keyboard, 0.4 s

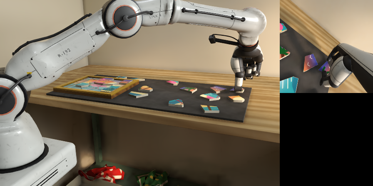R 370 295 976, 0 100 0, 36 0 93, 28, tips 22 32 158, 23 100 157, 9 62 93, -14 58 82, -30 58 75. Camera 309, -1 29 96, 100 3 0

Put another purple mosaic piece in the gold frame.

> a4 r18 w1 x15 middle 0 1 -1 ring 0 2 -1 little 0 1 -1
